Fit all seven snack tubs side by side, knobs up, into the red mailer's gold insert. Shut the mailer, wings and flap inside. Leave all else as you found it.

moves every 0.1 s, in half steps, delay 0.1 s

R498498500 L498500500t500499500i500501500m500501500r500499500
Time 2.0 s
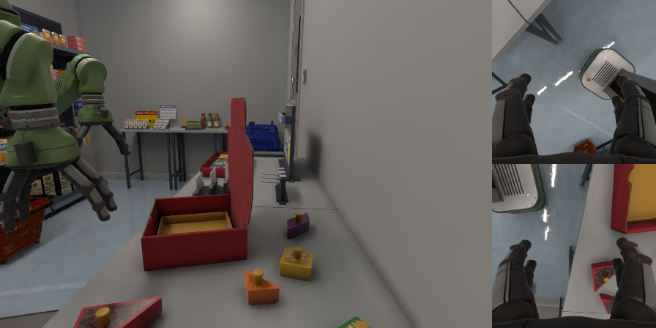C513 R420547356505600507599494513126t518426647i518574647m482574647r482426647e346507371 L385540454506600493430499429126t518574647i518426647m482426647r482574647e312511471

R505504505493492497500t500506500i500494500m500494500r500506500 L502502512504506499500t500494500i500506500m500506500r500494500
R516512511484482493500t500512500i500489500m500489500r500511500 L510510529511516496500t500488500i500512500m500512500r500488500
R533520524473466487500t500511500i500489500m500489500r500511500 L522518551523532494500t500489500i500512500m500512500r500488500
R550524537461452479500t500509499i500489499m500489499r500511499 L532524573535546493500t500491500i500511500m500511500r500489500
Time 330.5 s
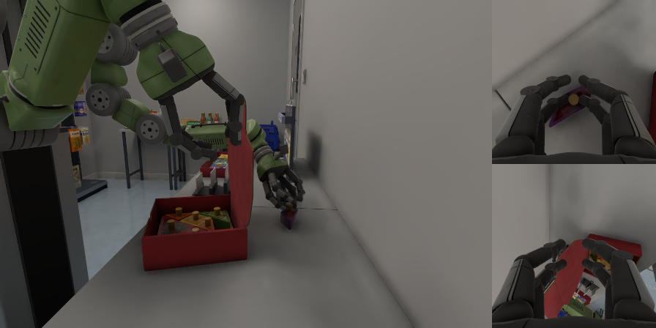C513 R489514346544585530415550483024t518480646i518520647m482520647r482480646e407507356 L531566421545566440420500440010t518514646i518488646m482484647r482516647e425521466

Lm500498500r500502500
Li500499500
L498498500
L498484500
L500470502
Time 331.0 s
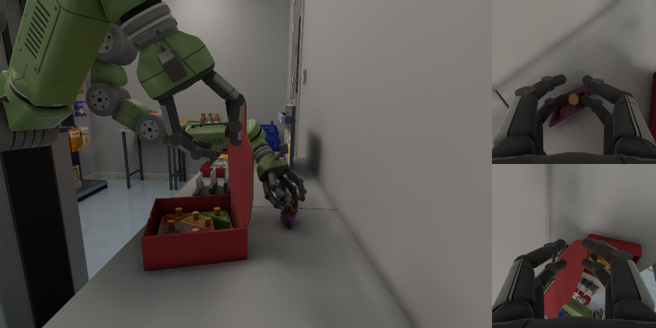C513 R489514346544585530415550483024t518480646i518520647m482520647r482480646e407507356 L531566421545566440420500440024t518520646i518480647m482480647r482520647e425521466

L507458505500500498500
L514454507
L503466505500502500500
L490482500500504500500
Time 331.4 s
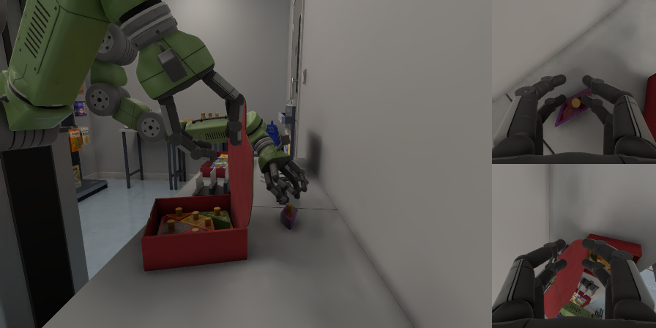C513 R489514346544585530415550483024t518480646i518520647m482520647r482480646e407507356 L532559422546565440420501440024t518520646i518480647m482480647r482520647e426519466

L485504497
L491516496
L496516499
L498506500
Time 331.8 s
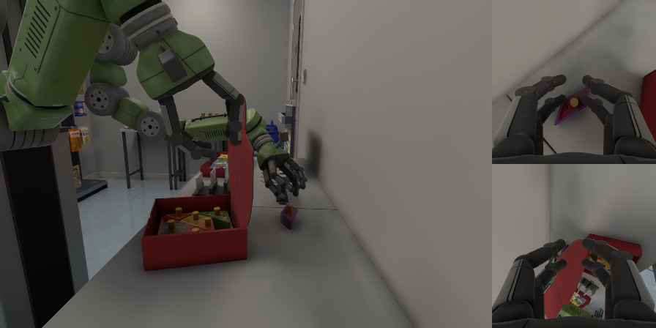C513 R489514346544585530415550483024t518480646i518520647m482520647r482480646e407507356 L530558421545565439419501441024t518520646i518480647m482480647r482520647e425519466

hold
hold
L498512500
L498528498
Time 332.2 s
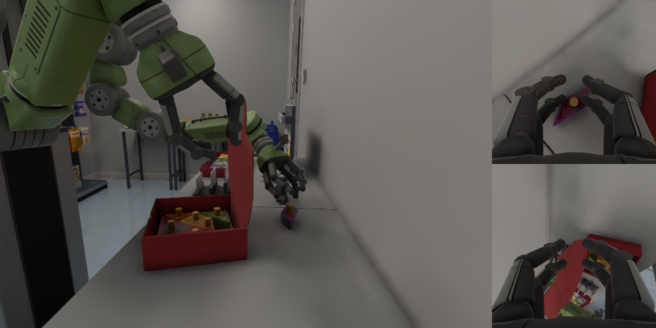C513 R489514346544585530415550483024t518480646i518520647m482520647r482480646e407507356 L531559421545565439419501441024t518520646i518480647m482480647r482520647e425519466

L496534499
L498528500
L498516500
hold
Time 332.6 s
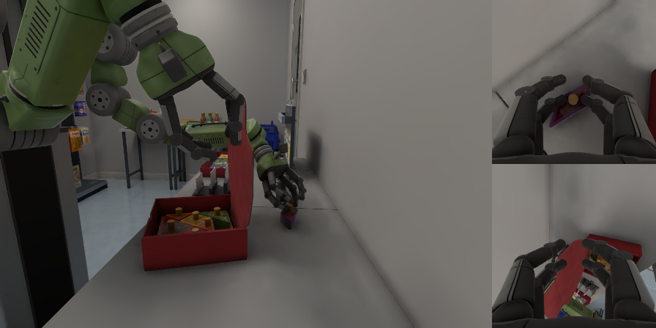C513 R489514346544585530415550483024t518480646i518520647m482520647r482480646e407507356 L530566421544565439419500441024t518520646i518480647m482480647r482520647e425521466

hold
hold
Lt500496500i500505500m500505500r500494500
hold
Lt500496500i500505500m500505500r500494500
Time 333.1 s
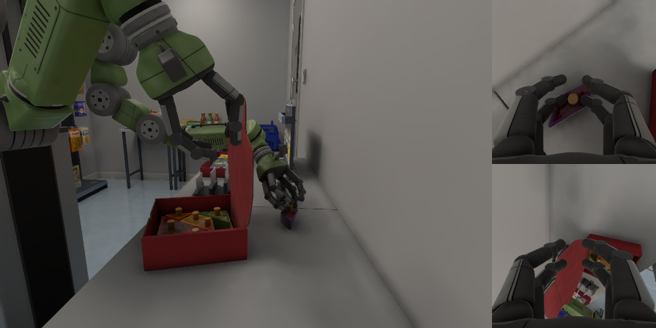C513 R489514346544585530415550483024t518480646i518520647m482520647r482480646e407507356 L530566421545565439419500441020t518518646i518482647m482482647r482518647e425521466

Lt500496501i500505500m500505500r500494500
Lt500496501i500505500m500506500r500494500
Lt500495500i500505500m500501499r500499499
Lt500494500i500505500m500500499
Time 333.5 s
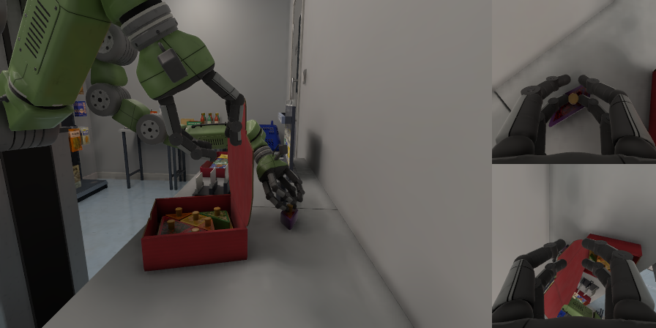C513 R489514346544585530415550483024t518480646i518520647m482520647r482480646e407507356 L530566421545565439419500441009t518513647i518488647m482485648r482514648e425521466

Lt500494500i500505500
Lt500494500i500506500
Lt500498499i500502499m500503499r500497499
L498490500500504500500t500496497i500506496m500508497r500492497
